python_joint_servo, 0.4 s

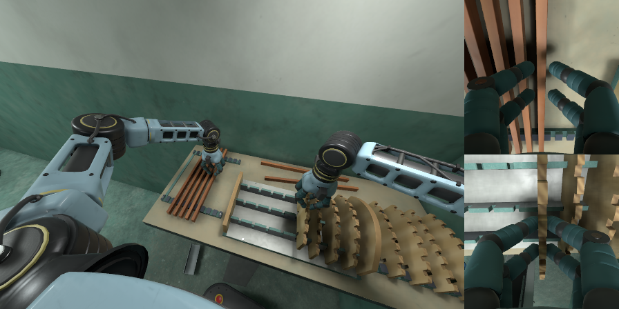R joints 96 31 -99 102 93 -84 153, 453 -83 167, 0 -2 -100, 13 -99 2, 2, tips 19 -8 130, 19 10 131, -19 10 131, -19 -8 130. L joints 89 51 -111 85 -88 68 -50, 517 302 59, 0 -1 -100, 13 -99 1, 15, tips 19 15 131, 19 -16 131, -19 -16 131, -19 16 131. Torso joints 757. Base. Camera 129 34 620, 65 29 -70, 41 -91 0
right.servo_j([1.671, 0.541, -1.735, 1.772, 1.620, -1.458, 2.666])
right.gripper.move(0.002)
right.move_thumb(0.019, -0.008, 0.130)
right.move_index(0.019, 0.010, 0.131)
right.move_middle(-0.019, 0.010, 0.131)
right.move_ring(-0.019, -0.008, 0.130)
left.servo_j([1.554, 0.897, -1.934, 1.476, -1.540, 1.191, -0.868])
left.gripper.move(0.015)
left.move_thumb(0.019, 0.015, 0.131)
left.move_index(0.019, -0.016, 0.131)
left.move_middle(-0.019, -0.016, 0.131)
left.move_ring(-0.019, 0.016, 0.131)
torso.move(0.757)
base.move(0.000, 0.000, 0.000)

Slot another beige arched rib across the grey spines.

right.servo_j([1.622, 0.531, -1.767, 1.766, 1.564, -1.417, 2.660])
right.gripper.move(0.000)
right.move_thumb(0.019, 0.014, 0.118)
right.move_index(0.019, -0.024, 0.108)
right.move_middle(-0.019, -0.024, 0.108)
right.move_ring(-0.019, 0.023, 0.109)
